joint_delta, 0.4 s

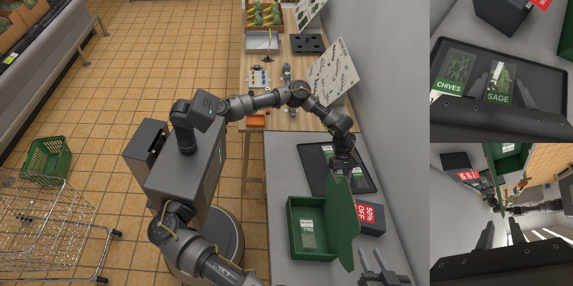R joints 105 23 -103 42 -65 83 32, 647 -154 1175, -21 92 -34, -98 -22 0, 32. L joints 89 39 -109 70 -41 25 -118, 671 271 870, 21 -52 -83, -92 -38 0, 55. Torso joints 707. Base. Camera 319 -451 1961, -22 57 -79, 96 29 -5

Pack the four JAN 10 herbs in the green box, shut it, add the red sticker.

R499500502501499498499500 L568540496608475479556496 B500500500
